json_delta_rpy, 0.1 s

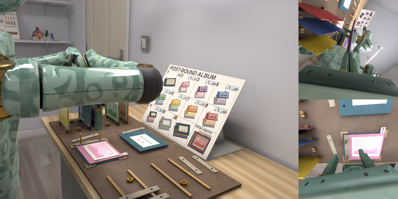R 399 49 90, 3 3 -100, 19 -98 -2, 63. L 423 322 220, -20 -95 -25, 20 -29 94, 1. Camera 111 -741 401, 53 81 -25, 84 -54 5

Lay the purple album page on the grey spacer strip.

{"right": {"position": {"x": 1.1, "y": -2.9, "z": 5.4}, "rotation": {"roll": 0.7, "pitch": -0.6, "yaw": 4.1}, "grip": 0.89}, "left": {"grip": 0.00}}
